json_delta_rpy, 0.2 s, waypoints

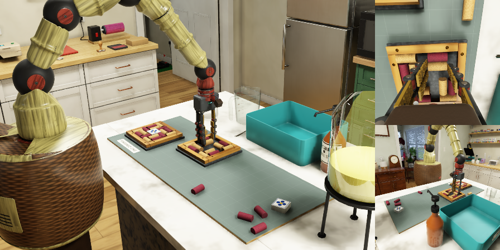R 546 -338 55, -1 0 -100, 93 -37 0, 44. Base. Camera -879 -1191 832, 76 51 -40, 54 -84 -5

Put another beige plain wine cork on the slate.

{"arm": {"position": {"x": -0.1, "y": 0.2, "z": -1.0}, "rotation": {"roll": -0.1, "pitch": -0.1, "yaw": 0.0}, "grip": 0.43}, "base": {"forward": 0.0, "left": -0.1, "turn_left": 0.0}}
